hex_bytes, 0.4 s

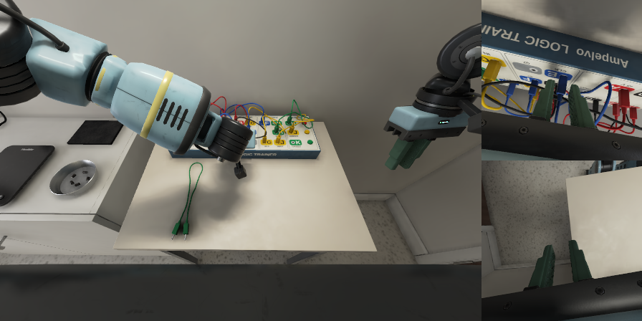R 350 304 216, 4 96 -29, -100 1 -9, 22. L -19 391 372, 1 71 70, -100 0 1, 22. Base. Head 0 54. Camera 1263, 0 81 59, 100 0 0

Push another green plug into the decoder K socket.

800800800800800800CD87DE8007B980086F7FFCD7800800800800800
